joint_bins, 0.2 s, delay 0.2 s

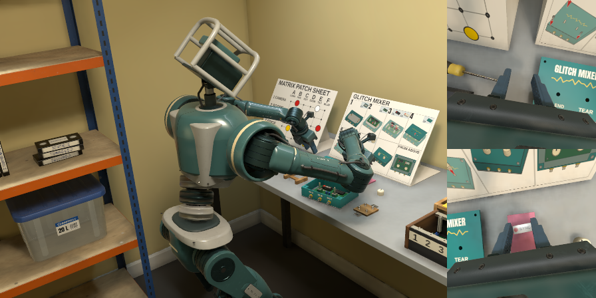R joints 64 26 -70 81 -136 72 47, 620 -114 38, 50 6 -87, 10 -99 -1, 35. L joints 81 35 -93 89 -127 71 61, 605 179 60, 50 10 -86, 1 -99 -11, 40. Torso joints 371. Base. Camera -654 -1226 828, 47 80 -37, 84 -53 -9

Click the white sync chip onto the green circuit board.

124 146 130 167 130 140 138 0 128 128 128 128 128 128 128 92 128 128 128 128
